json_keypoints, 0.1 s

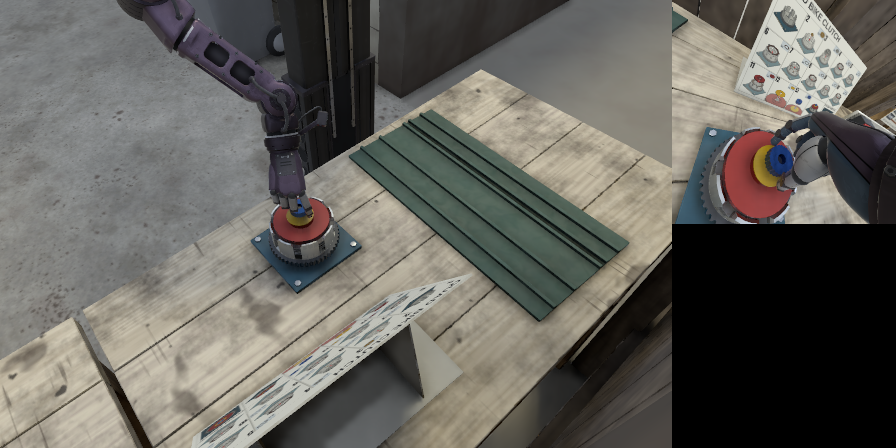R 325 -412 128, -1 1 -100, 85 -53 -1, 18, tips -4 18 105, 28 58 106, 5 38 58, -9 34 52, -18 33 47. Base. Camera 842 -694 792, -51 36 -78, 63 78 -5
{"arm": {"points": [325.5, -413.1, 247.5, 308.8, -402.3, 127.7, 340.7, -422.2, 127.4], "thumb": [-3.8, 17.8, 104.9], "index": [28.4, 58.2, 105.9], "middle": [5.0, 37.7, 57.6], "ring": [-8.5, 34.4, 52.0], "little": [-18.2, 33.5, 46.8]}, "base": [0.0, 0.0, 0.000]}

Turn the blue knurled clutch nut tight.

{"arm": {"points": [325.6, -413.2, 247.6, 316.4, -407.1, 127.7, 333.4, -417.7, 127.5], "thumb": [2.3, 30.9, 103.8], "index": [23.8, 46.2, 103.3], "middle": [4.9, 37.7, 57.0], "ring": [-8.6, 34.5, 52.2], "little": [-17.5, 33.5, 45.9]}, "base": [0.1, 0.0, 0.000]}
